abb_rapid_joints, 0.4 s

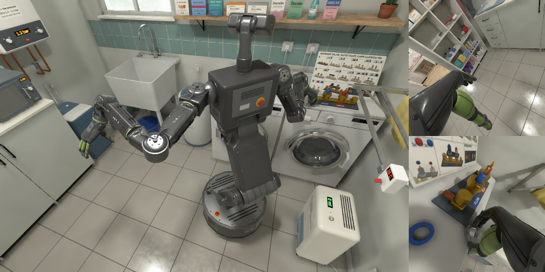R joints -15 26 53 106 -11 -109 76, 129 -644 869, -2 -2 -100, -64 -76 3, 42, tips 16 17 124, 23 74 126, 6 75 125, -10 42 59, -22 41 53. L joints 100 134 -82 111 52 -98 72, 75 698 1084, 0 -1 -100, 24 -97 1, 96, tips 15 12 123, 21 -106 124, 4 -106 125, -13 -107 122, -28 -104 102. Torso joints 472. Base. Camera -689 468 1700, 68 -25 -68, -39 -92 -5
T_ROB_R: MoveAbsJ [-14.7,25.8,52.5,105.6,-11.3,-109.4,75.6], vmax, fine, tool0;
T_ROB_R: g_MoveTo 42.2;
T_ROB_R: Set_thumb [15.7,17.4,124.3];
T_ROB_R: Set_index [23.3,74.2,125.6];
T_ROB_R: Set_middle [5.9,75.2,125.2];
T_ROB_R: Set_ring [-10.2,41.8,59.0];
T_ROB_R: Set_little [-21.6,40.9,53.4];
T_ROB_L: MoveAbsJ [100.1,133.7,-82.2,110.6,52.4,-97.6,72.3], vmax, fine, tool0;
T_ROB_L: g_MoveTo 96.0;
T_ROB_L: Set_thumb [15.0,12.0,123.1];
T_ROB_L: Set_index [21.1,-105.7,124.2];
T_ROB_L: Set_middle [4.0,-106.2,125.3];
T_ROB_L: Set_ring [-12.6,-106.9,121.5];
T_ROB_L: Set_little [-28.1,-104.4,102.2];
Set_torso [472.1];
Set_base [0.0,0.0,0.0];

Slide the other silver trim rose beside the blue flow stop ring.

T_ROB_R: MoveAbsJ [-8.4,26.4,45.4,104.4,-14.8,-113.2,78.2], vmax, fine, tool0;
T_ROB_R: g_MoveTo 26.0;
T_ROB_R: Set_thumb [15.9,21.9,123.6];
T_ROB_R: Set_index [23.3,70.3,124.6];
T_ROB_R: Set_middle [5.8,70.2,124.3];
T_ROB_R: Set_ring [-10.5,42.1,58.8];
T_ROB_R: Set_little [-21.2,40.9,53.2];
T_ROB_L: MoveAbsJ [100.1,133.7,-82.1,110.6,52.4,-97.7,72.3], vmax, fine, tool0;
Set_base [0.0,0.1,0.0];
